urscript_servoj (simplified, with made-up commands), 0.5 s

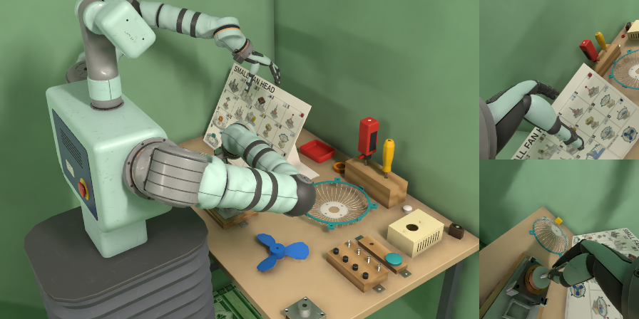R joints 62 18 -71 98 73 -63 27, 350 138 120, -2 4 -100, 18 98 4, 0, tips 14 30 104, 14 48 105, 5 38 53. L joints 100 72 -93 103 -120 60 -145, 554 222 312, 0 0 -100, -99 17 0, 81, tips 13 10 103, 18 -89 104, 3 -90 105. Torso joints 313. Base. Camera -285 -1021 1006, 43 72 -54, 84 -54 -5
right: servoj([1.0863, 0.3100, -1.2332, 1.7125, 1.2712, -1.1078, 0.4738])
right: rq_move(255)
right: set_thumb([0.014, 0.030, 0.104])
right: set_index([0.014, 0.048, 0.105])
right: set_middle([0.005, 0.038, 0.053])
left: servoj([1.7449, 1.2551, -1.6247, 1.8030, -2.0862, 1.0496, -2.5229])
left: rq_move(0)
left: set_thumb([0.013, 0.010, 0.103])
left: set_index([0.018, -0.089, 0.104])
left: set_middle([0.003, -0.090, 0.105])
set_torso([0.313])
set_base([0.000, 0.000, 0.0000])

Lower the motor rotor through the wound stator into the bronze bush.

right: servoj([1.1021, 0.3003, -1.2371, 1.6960, 1.2924, -1.1224, 0.4783])
right: set_thumb([0.015, 0.041, 0.100])
right: set_index([0.015, 0.037, 0.101])
set_base([0.000, 0.000, 0.0004])
